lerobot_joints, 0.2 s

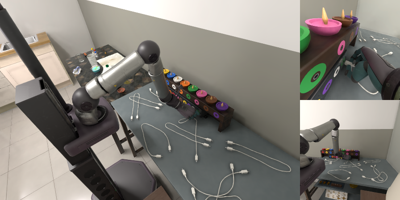R joints 15 67 12 99 58 -54 15, 600 -168 26, 51 -11 -85, 8 -98 17, 1, tips 20 35 107, 18 58 108, 7 45 62, -10 43 56, -22 42 51. Torso joints 776. Base. Camera 46 -650 801, 35 67 -65, 82 -55 -13
{"j1.pos": 14.8, "j2.pos": 66.8, "j3.pos": 11.7, "j4.pos": 98.8, "j5.pos": 57.6, "j6.pos": -54.0, "j7.pos": 15.0, "grip.pos": 1, "thumb_x.pos": 20.3, "thumb_y.pos": 34.8, "thumb_z.pos": 106.9, "index_x.pos": 18.3, "index_y.pos": 57.8, "index_z.pos": 108.5, "middle_x.pos": 6.6, "middle_y.pos": 44.7, "middle_z.pos": 62.3, "ring_x.pos": -10.0, "ring_y.pos": 43.2, "ring_z.pos": 56.0, "little_x.pos": -22.3, "little_y.pos": 42.4, "little_z.pos": 50.8, "t1.pos": 775.6, "forward.pos": 0.0, "left.pos": 0.0, "turn_left.pos": 0.0}

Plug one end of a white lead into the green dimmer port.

{"j1.pos": 14.1, "j2.pos": 67.4, "j3.pos": 12.4, "j4.pos": 96.8, "j5.pos": 61.7, "j6.pos": -55.1, "j7.pos": 13.7, "grip.pos": 0, "thumb_x.pos": 19.3, "thumb_y.pos": 47.9, "thumb_z.pos": 98.9, "index_x.pos": 20.3, "index_y.pos": 45.7, "index_z.pos": 101.4, "middle_x.pos": 6.6, "middle_y.pos": 44.9, "middle_z.pos": 61.7, "ring_x.pos": -10.1, "ring_y.pos": 42.8, "ring_z.pos": 55.5, "little_x.pos": -21.3, "little_y.pos": 41.6, "little_z.pos": 50.5, "t1.pos": 775.6, "forward.pos": 0.0, "left.pos": 0.0, "turn_left.pos": 0.0}
